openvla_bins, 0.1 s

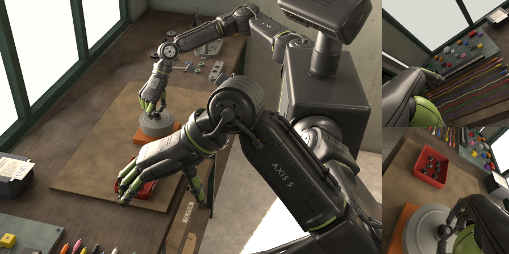R -118 -40 1526, 0 80 60, -52 51 -68, 15, tips 17 26 107, 17 69 108, 6 43 74, -10 40 66, -21 39 59. L -43 109 726, -1 80 59, 99 8 -9, 96, tips 15 12 123, 21 -106 124, 4 -106 125, -13 -107 122, -28 -104 102. Base. Camera 976, 1 -81 -59

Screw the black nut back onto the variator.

128 129 128 127 93 102 41 128 128 128 128 128 128 128 128 128 128 128 128 128 128 128 128 128 128 128 128 128 255 128 128 128 128 128 128 128 128 128 128 128 128 128 128 128 128 128 128
